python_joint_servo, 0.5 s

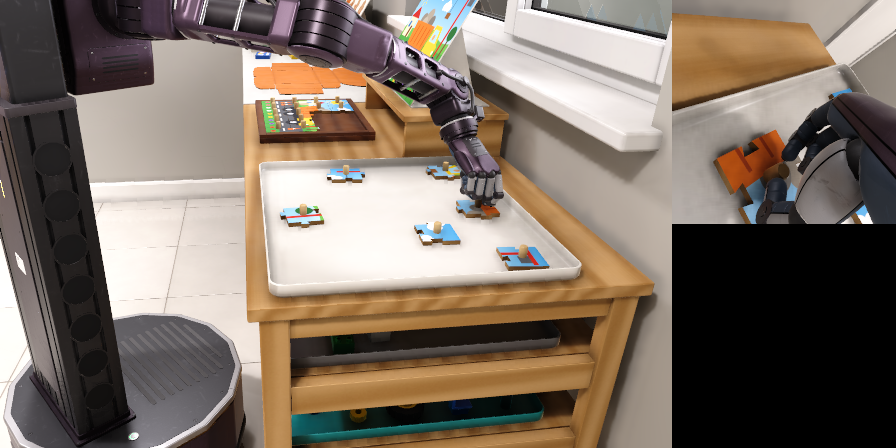R joints 86 70 -114 64 63 -72 109, 426 -601 759, 0 1 -100, -19 -98 -1, 8, tips 15 25 90, 15 54 91, 5 36 62, -8 34 55, -18 33 50. Torso joints 556. Base. Camera -399 -1110 1161, 62 65 -43, 73 -68 2
arm.servo_j([1.505, 1.218, -1.998, 1.125, 1.094, -1.249, 1.894])
arm.gripper.move(0.008)
arm.move_thumb(0.015, 0.025, 0.090)
arm.move_index(0.015, 0.054, 0.091)
arm.move_middle(0.005, 0.036, 0.062)
arm.move_ring(-0.008, 0.034, 0.055)
arm.move_little(-0.018, 0.033, 0.050)
torso.move(0.556)
base.move(0.000, 0.000, 0.000)

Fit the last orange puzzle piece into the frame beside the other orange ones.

arm.servo_j([1.486, 1.211, -1.998, 1.113, 1.096, -1.233, 1.901])
arm.gripper.move(0.002)
arm.move_thumb(0.015, 0.029, 0.090)
arm.move_index(0.015, 0.048, 0.091)
arm.move_ring(-0.008, 0.034, 0.056)
arm.move_little(-0.017, 0.033, 0.050)
